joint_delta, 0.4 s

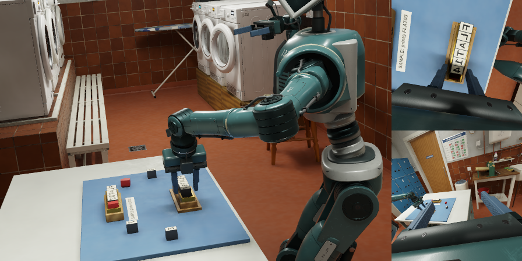R joints 7 44 69 133 -67 89 -6, 295 -355 407, 78 61 -9, 62 -79 0, 110. L joints 70 80 -81 117 -89 67 -32, 388 312 68, 11 -27 -96, -92 -39 0, 44. Torso joints 411. Base. Camera 21 1641 617, 23 -93 -27, -97 -22 -8

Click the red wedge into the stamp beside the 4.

R500500500500500500500500 L532472529484523553511502 B500500500
